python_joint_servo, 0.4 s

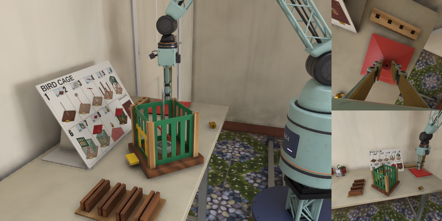R joints 16 32 114 0 34 -7, 687 -190 66, 0 0 -100, -16 -99 0, 31. Torso joints 32. Base. Camera 767 1031 475, -5 -93 -37, -100 6 -1
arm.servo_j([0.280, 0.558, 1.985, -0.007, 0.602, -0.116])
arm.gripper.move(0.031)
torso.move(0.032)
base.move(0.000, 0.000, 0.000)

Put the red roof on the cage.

arm.servo_j([0.272, 0.532, 1.974, -0.007, 0.639, -0.100])
arm.gripper.move(0.000)
